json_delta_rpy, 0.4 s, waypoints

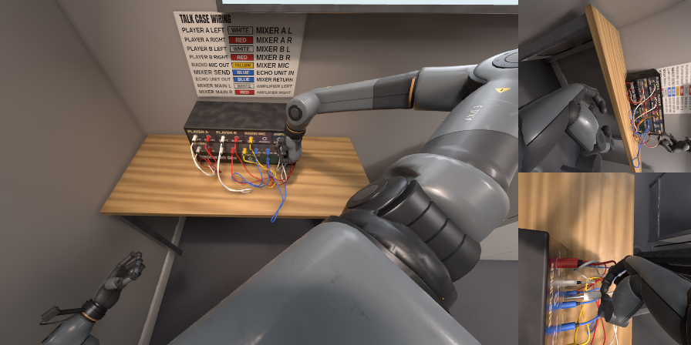R 444 -374 960, 62 25 -74, -73 -15 -66, 0, tips 16 35 108, 24 50 109, 6 45 64, -13 42 57. L 424 200 825, -11 -98 19, -85 19 49, 12, tips 17 -26 108, 26 -66 109, 6 -44 75, -13 -40 67. Base. Head -35 52. Camera 112 -43 1443, 50 -36 -79, -58 -82 0

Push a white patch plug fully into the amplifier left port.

{"right": {"position": {"x": 2.8, "y": 0.5, "z": 0.0}, "rotation": {"roll": 0.3, "pitch": 0.4, "yaw": 0.4}, "thumb": {"thumb_x": 2.1, "thumb_y": 6.0, "thumb_z": -2.9}, "index": {"index_x": 0.0, "index_y": -6.4, "index_z": -4.0}, "middle": {"middle_x": 0.0, "middle_y": 0.1, "middle_z": 0.0}, "ring": {"ring_x": 0.2, "ring_y": -0.2, "ring_z": 0.8}}, "left": {"position": {"x": -0.3, "y": -0.7, "z": 0.3}, "rotation": {"roll": 0.1, "pitch": 0.1, "yaw": 0.0}, "grip": 0.14, "thumb": {"thumb_x": -0.1, "thumb_y": 0.2, "thumb_z": -0.4}, "index": {"index_x": 0.5, "index_y": -0.8, "index_z": 0.0}, "middle": {"middle_x": 0.0, "middle_y": 0.0, "middle_z": 0.1}, "ring": {"ring_x": 0.0, "ring_y": 0.0, "ring_z": -0.1}}, "base": {"forward": 0.1, "left": 0.0, "turn_left": 0.0}}
